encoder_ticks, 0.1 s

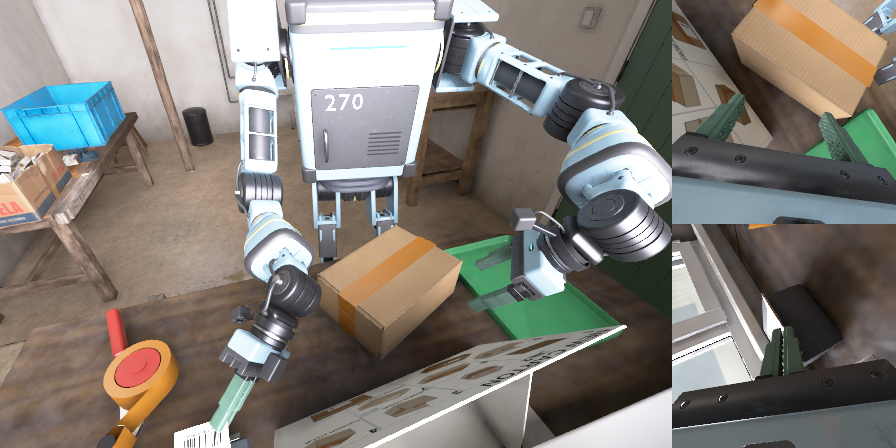R joints 45 5 -23 61 -39 -61 161, 668 -294 89, 70 -54 -48, -37 30 -88, 2. L joints 88 27 -88 57 120 -83 -96, 528 138 177, -32 -53 -79, -86 51 0, 93. Torso joints 503. Base. Camera 882 -137 586, -80 6 -59, 9 100 -2
2565,2103,1783,2744,1604,1354,3874,2,3046,2354,1052,2696,3419,1105,957,93,503,0,0,2048

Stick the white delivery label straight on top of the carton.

2566,2116,1781,2802,1650,1305,3823,1,3049,2361,1053,2710,3418,1108,963,93,503,0,0,2048
